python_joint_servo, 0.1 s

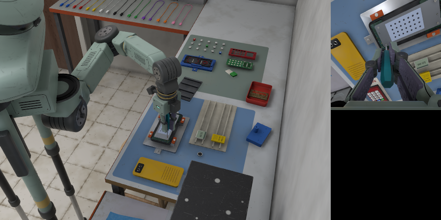R joints -66 96 70 133 72 100 165, 553 -5 101, 0 0 -100, 81 58 0, 12. Torso joints 605. Base. Camera 399 -782 926, 14 71 -69, 98 -19 -1
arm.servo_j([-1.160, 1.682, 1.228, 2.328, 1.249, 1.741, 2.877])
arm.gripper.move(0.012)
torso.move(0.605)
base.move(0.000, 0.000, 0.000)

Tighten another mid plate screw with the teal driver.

arm.servo_j([-1.158, 1.683, 1.219, 2.325, 1.243, 1.747, 2.894])
arm.gripper.move(0.000)
